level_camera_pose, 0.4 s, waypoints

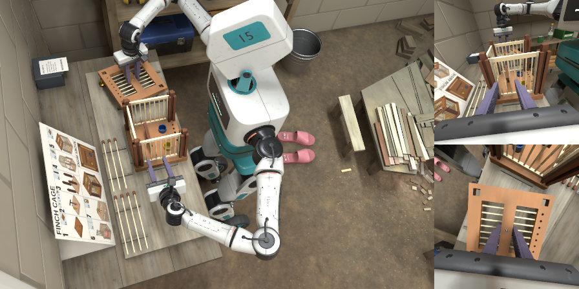R -193 1352 1028, -2 100 -5, -82 -4 -57, 32. L -60 1301 617, -29 38 88, 95 -1 32, 46. Base. Camera 2328, 11 87 47, 99 -12 0
R452838507498600495418496443032 L485825404471538588595499532046 B500500500

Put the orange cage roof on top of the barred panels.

R449823508495599488451488414000 L473832395478575563594499534046
